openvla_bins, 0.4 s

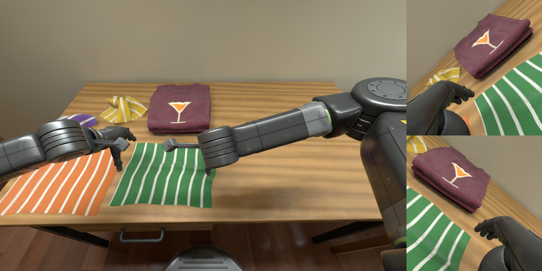R 17 65 539, 0 63 77, 4 -77 63, 96, tips 15 -12 123, 22 106 124, 4 106 126, -12 106 122, -28 105 102. L -255 55 550, 0 63 77, -7 77 -63, 96, tips 15 12 123, 21 -104 125, 4 -106 125, -12 -107 121, -28 -104 102. Base. Head 0 46. Camera 1375, 0 -65 -76

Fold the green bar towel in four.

123 140 139 126 130 130 255 128 128 128 128 128 128 128 128 128 128 128 128 128 128 128 125 139 140 126 127 126 255 128 128 128 128 128 128 128 128 128 128 128 128 128 128 128 128 128 128 128 128
